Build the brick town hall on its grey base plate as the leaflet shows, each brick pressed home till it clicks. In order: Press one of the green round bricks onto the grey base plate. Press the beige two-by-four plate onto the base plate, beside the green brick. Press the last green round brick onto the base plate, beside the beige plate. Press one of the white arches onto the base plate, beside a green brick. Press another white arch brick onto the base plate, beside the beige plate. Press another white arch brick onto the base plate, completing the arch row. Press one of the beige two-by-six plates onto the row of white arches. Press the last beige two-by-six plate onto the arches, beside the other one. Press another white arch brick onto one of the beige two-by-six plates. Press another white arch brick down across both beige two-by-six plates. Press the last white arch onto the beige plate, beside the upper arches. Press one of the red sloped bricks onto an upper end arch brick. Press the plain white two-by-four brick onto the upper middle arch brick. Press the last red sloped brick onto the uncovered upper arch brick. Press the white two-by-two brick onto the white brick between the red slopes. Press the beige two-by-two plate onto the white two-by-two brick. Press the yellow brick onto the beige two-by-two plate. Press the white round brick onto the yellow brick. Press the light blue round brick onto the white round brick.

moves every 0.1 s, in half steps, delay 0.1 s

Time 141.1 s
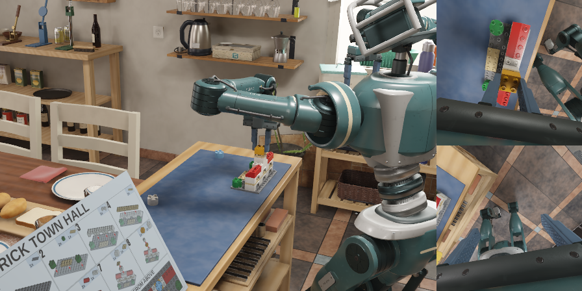C520 R625600687499600500589501545110e697558698 L538646648500600500592500461030e495586586

L503502503
L499504504
L499508502
L499514498
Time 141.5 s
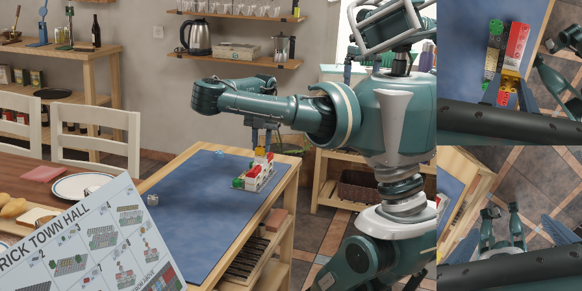C520 R624599687499600500589501545110e697558698 L538646648500600500592500461030e495586587

L499520498
L499522498
hold
L499520498
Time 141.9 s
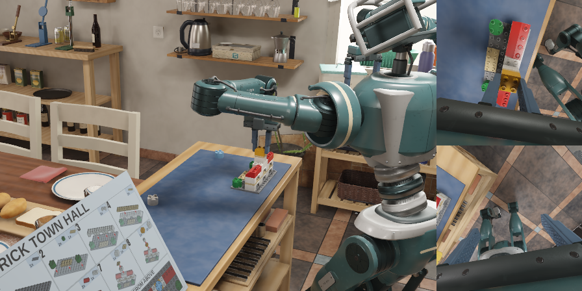C520 R625599686499600500589501545110e697558698 L538647648500600500592500461030e495587586

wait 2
L498510499
L499502502498500499510
L499500502500500500508
hold
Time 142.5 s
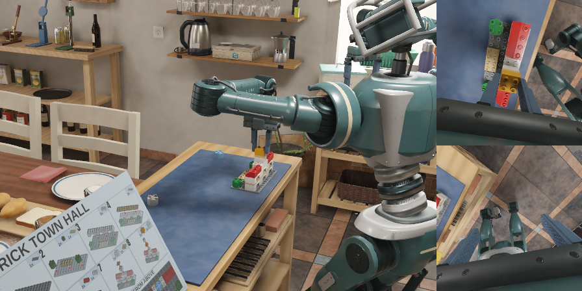C520 R625600687499600500589501545110e697558698 L538647648500600500592500461037e495587586

hold
L500494500
L500476500
L494458498500500500504
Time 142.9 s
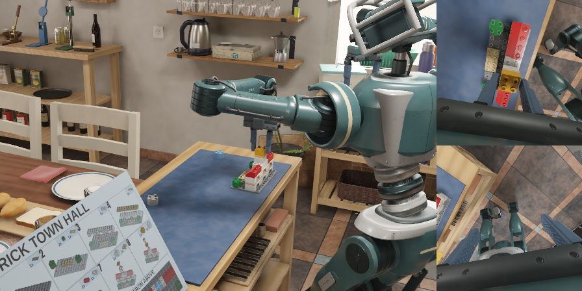C520 R625599687499600500589501545110e697558698 L538646648500600500592500461038e495587586

L467464484500494500500
L435482466500486500507
L406504451500478500500
L391516444500476500500
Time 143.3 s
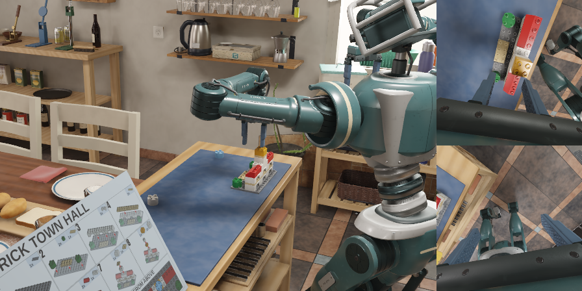C520 R625600687499600500589501545110e697558698 L529640644500600501594500467048e495587578

L386526441498474501500
L387530439498474501500
L387532439499474502500
L384532440499474502500
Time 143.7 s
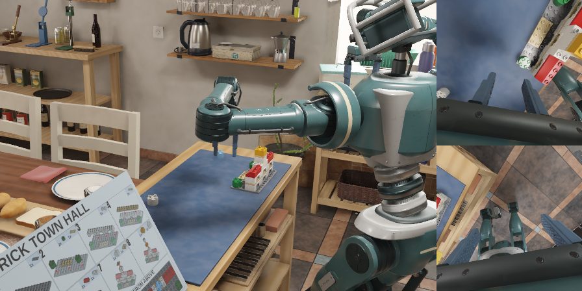C520 R625600687499600500589501545110e697558698 L505646631500600500599500485048e499595558

L384532440499476502500
L386532441499476502500
L386532441499474502500e514514475
L386534442499474502500e508510488
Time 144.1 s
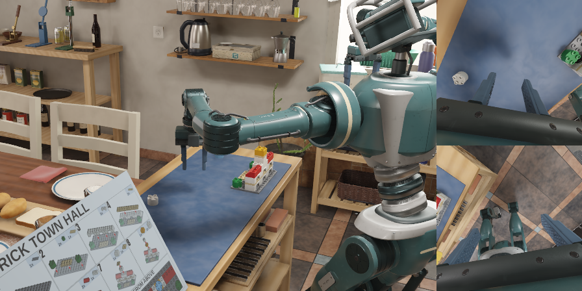C520 R625600687499600500589501545110e697558698 L482652618500600500600500503048e503599547

L390536444499476502500e505504497
L397536446499478502500e500500506
L418534459499482502500
L444530472499488502500
